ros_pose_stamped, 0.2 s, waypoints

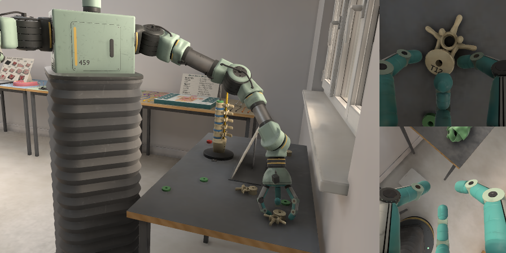R 528 -324 435, 58 -14 -80, -48 -85 -20, 44, tips 0 -30 147, 26 15 147, -26 15 147. L 571 473 7, 37 -13 -92, -27 -96 3, 48, tips 0 32 139, 38 -22 146, 18 11 95. Base. Camera 1250 -224 523, -86 45 -25, 45 89 5
right_pose: {position: {x: 0.5275, y: -0.3241, z: 0.4354}, orientation: {x: -0.911, y: 0.270, z: -0.313, w: 0.015}}
right_gripper: {position: 0.0440}
right_thumb: {thumb_x: 0.0000, thumb_y: -0.0301, thumb_z: 0.1465}
right_index: {index_x: 0.0258, index_y: 0.0149, index_z: 0.1466}
right_middle: {middle_x: -0.0261, middle_y: 0.0151, middle_z: 0.1467}
left_pose: {position: {x: 0.5713, y: 0.4729, z: 0.0074}, orientation: {x: 0.971, y: -0.129, z: 0.199, w: 0.043}}
left_gripper: {position: 0.0482}
left_thumb: {thumb_x: 0.0000, thumb_y: 0.0322, thumb_z: 0.1391}
left_index: {index_x: 0.0378, index_y: -0.0217, index_z: 0.1462}
left_middle: {middle_x: 0.0176, middle_y: 0.0106, middle_z: 0.0954}
base: {forward: 0.0000, left: 0.0000, turn_left: 0.000}

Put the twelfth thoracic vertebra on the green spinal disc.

right_pose: {position: {x: 0.5275, y: -0.3242, z: 0.4354}, orientation: {x: -0.910, y: 0.270, z: -0.313, w: 0.015}}
right_thumb: {thumb_x: 0.0000, thumb_y: -0.0299, thumb_z: 0.1466}
right_index: {index_x: 0.0258, index_y: 0.0148, index_z: 0.1465}
right_middle: {middle_x: -0.0264, middle_y: 0.0155, middle_z: 0.1469}
left_pose: {position: {x: 0.5713, y: 0.4733, z: 0.0065}, orientation: {x: 0.971, y: -0.129, z: 0.199, w: 0.042}}
left_gripper: {position: 0.0476}
left_thumb: {thumb_x: 0.0000, thumb_y: 0.0311, thumb_z: 0.1370}
left_index: {index_x: 0.0379, index_y: -0.0219, index_z: 0.1462}
left_middle: {middle_x: 0.0175, middle_y: 0.0106, middle_z: 0.0954}
base: {forward: 0.0000, left: 0.0002, turn_left: 0.000}
